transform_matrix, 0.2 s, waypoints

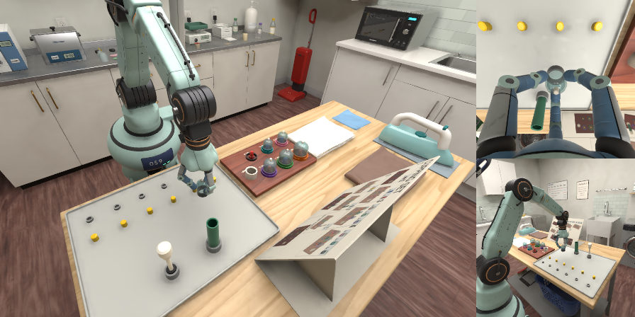R 467 -2 107, 0 0 -100, 49 87 0, 29, tips 0 -23 145, 20 12 145, -19 11 145. Base. Camera 872 -198 588, -60 47 -65, 60 80 4
matrix: -0.870 0.494 -0.001 0.467 0.494 0.870 0.002 -0.002 0.002 0.001 -1.000 0.107; gripper: 0.029; thumb: 0.000 -0.023 0.145; index: 0.020 0.012 0.145; middle: -0.019 0.011 0.145
base: 0.000 0.000 0.000

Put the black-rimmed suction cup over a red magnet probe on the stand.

matrix: -0.870 0.494 -0.005 0.450 0.494 0.870 0.007 0.047 0.008 0.003 -1.000 0.112; gripper: 0.014; thumb: 0.000 -0.010 0.139; index: 0.002 0.002 0.136; middle: -0.003 0.001 0.136
